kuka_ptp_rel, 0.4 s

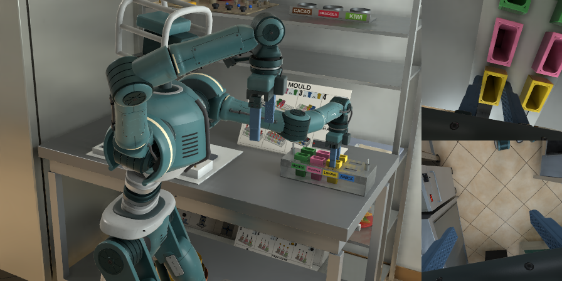R joints -16 141 43 82 -41 108 -153, 387 -294 492, 0 0 -100, 0 100 0, 110. L joints 82 -2 89 77 98 88 96, 456 520 91, 0 0 -100, 17 99 0, 29. Torso joints 420. Base. Camera 680 -1477 930, -30 88 -36, 94 33 2

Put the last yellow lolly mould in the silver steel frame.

L: PTP_REL {A1 -0.18, A2 0.18, A3 0.20, A4 -0.17, A5 0.17, A6 -0.20, A7 -0.04}
L: GRIP(42.1)
